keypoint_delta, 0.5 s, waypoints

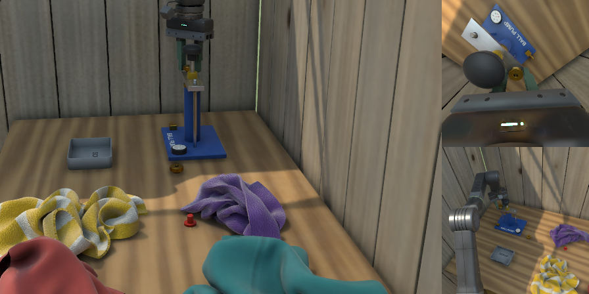R -72 384 1523, 0 100 0, -87 0 50, 34. Base. Camera 575, 1 37 93, 100 -2 0

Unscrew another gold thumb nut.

R500500500497500525503500476 B500500500
